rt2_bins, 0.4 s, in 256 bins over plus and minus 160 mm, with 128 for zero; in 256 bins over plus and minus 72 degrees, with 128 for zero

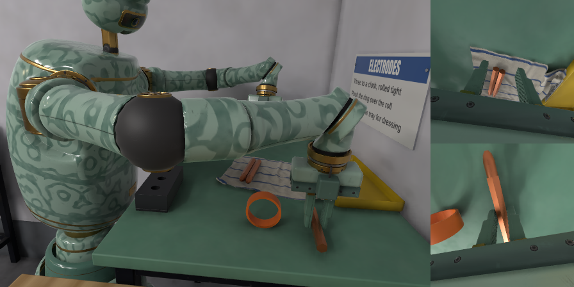R 614 -271 889, 1 11 -99, 99 -11 0, 18. L 546 165 942, -8 -33 -94, 96 -27 1, 46. Base. Camera 446 -752 1184, -5 95 -30, 100 6 3

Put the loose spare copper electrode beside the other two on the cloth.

0 131 149 134 128 128 128 255 128 128 128 128 128 128 149 128 128 128
